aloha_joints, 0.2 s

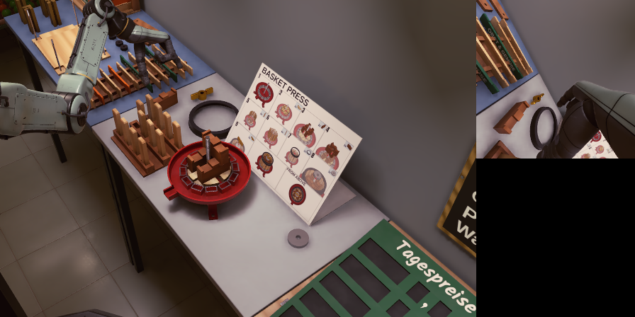R joints -69 40 71 -43 -93 23, 452 560 164, 22 -41 -89, 88 47 0, 71, tips 19 -5 148, 19 117 150, 8 52 90, -13 48 80. Torso joints 716. Base. Camera 371 -740 1103, 17 68 -72, 97 -23 0
[-1.207, 0.690, 1.241, -0.743, -1.623, 0.393, 0.62, 0.019, -0.005, 0.148, 0.019, 0.117, 0.150, 0.008, 0.052, 0.090, -0.013, 0.048, 0.080, 0.716, 0.000, 0.000, 0.000]

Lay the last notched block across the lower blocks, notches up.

[-1.235, 0.739, 1.047, -0.764, -1.531, 0.485, 0.62, 0.020, -0.006, 0.148, 0.019, 0.117, 0.150, 0.008, 0.052, 0.089, -0.013, 0.048, 0.080, 0.716, 0.000, 0.000, 0.000]
